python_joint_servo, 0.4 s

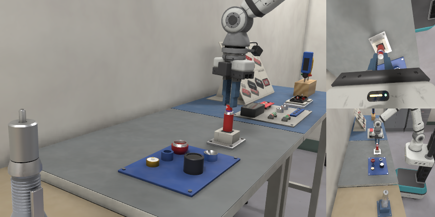R joints -17 17 113 1 50 -68, 503 135 921, 0 1 -100, -100 9 0, 17. Torso joints 410. Camera -62 930 1121, 71 -67 -23, -68 -73 4
arm.servo_j([-0.292, 0.296, 1.966, 0.009, 0.876, -1.190])
arm.gripper.move(0.017)
torso.move(0.410)

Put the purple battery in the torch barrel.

arm.servo_j([-0.292, 0.317, 1.981, 0.009, 0.838, -1.190])
arm.gripper.move(0.013)
